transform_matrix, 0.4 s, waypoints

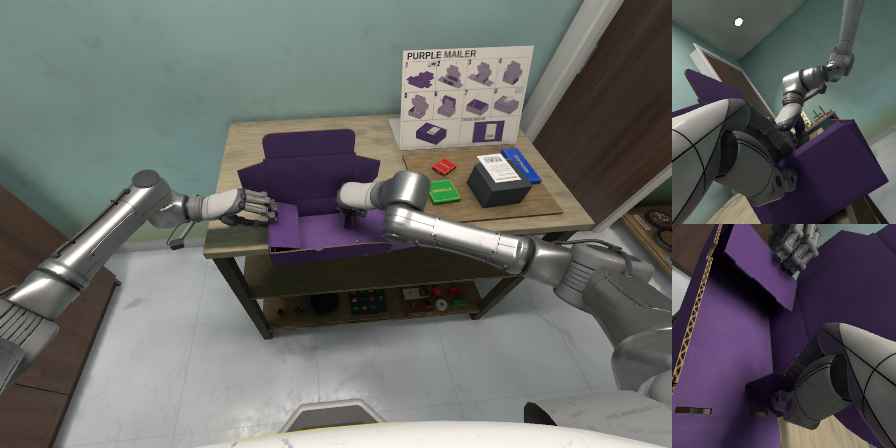R 631 -88 862, 35 0 -94, 42 89 15, 0, tips 18 45 132, 18 57 135, 7 49 68, -11 47 60. L 592 127 897, 2 -73 -69, -2 69 -73, 19, tips 18 -44 132, 25 -78 135, 7 -78 135, -11 -77 131. Base. Head -5 52. Camera 128 -5 1476, 61 -6 -79, -9 -100 0
right matrix: -0.835 0.423 0.351 0.631 0.451 0.893 -0.005 -0.088 -0.316 0.154 -0.936 0.862; gripper: 0.000; thumb: 0.018 0.045 0.132; index: 0.018 0.057 0.135; middle: 0.007 0.049 0.068; ring: -0.011 0.047 0.060
left matrix: -1.000 -0.019 0.023 0.592 -0.029 0.688 -0.725 0.127 -0.002 -0.725 -0.688 0.897; gripper: 0.019; thumb: 0.018 -0.044 0.132; index: 0.025 -0.078 0.135; middle: 0.007 -0.078 0.135; ring: -0.011 -0.077 0.131
base: 0.000 0.000 0.000
head: -0.092 0.915

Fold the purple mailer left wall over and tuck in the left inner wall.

right matrix: -0.837 0.427 0.342 0.630 0.454 0.891 -0.002 -0.090 -0.305 0.154 -0.940 0.854; thumb: 0.027 0.076 0.115; index: 0.024 0.029 0.121; middle: 0.007 0.048 0.068
left matrix: -1.000 -0.011 0.029 0.592 -0.031 0.514 -0.857 0.127 -0.006 -0.858 -0.514 0.893; gripper: 0.001; thumb: 0.019 -0.050 0.130; index: 0.025 -0.075 0.135; middle: 0.007 -0.076 0.135
